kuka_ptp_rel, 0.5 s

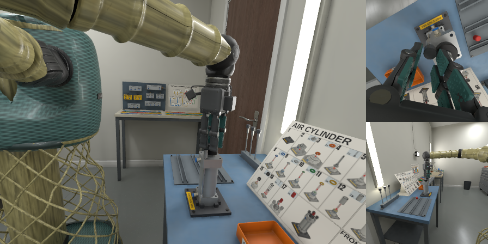R joints 118 74 63 115 97 87 -98, 626 -437 223, 0 0 -100, 68 74 0, 26. Torso joints 713. Base. Camera 471 -862 376, 16 96 -22, 99 -15 6

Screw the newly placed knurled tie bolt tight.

PTP_REL {A1 0.03, A2 -0.09, A3 -0.01, A4 -0.28, A5 0.22, A6 -0.03, A7 -3.77}
GRIP(12.3)
